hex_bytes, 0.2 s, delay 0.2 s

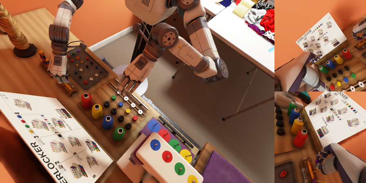R -231 668 419, 0 100 0, -4 0 -100, 7, tips 15 35 125, 24 61 126, 6 53 124, -10 42 60, -21 40 54. L 76 477 321, 0 100 0, 67 0 75, 96, tips 15 12 123, 21 -106 124, 4 -106 125, -13 -107 122, -28 -104 102. Base. Camera 1550, 19 85 50, 98 -22 0

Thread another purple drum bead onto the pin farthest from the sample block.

8028018C3800800800FFF800800800800800800800800800800800800800800800800800800800800800000800800800800800800800800800800800800800800800800800800
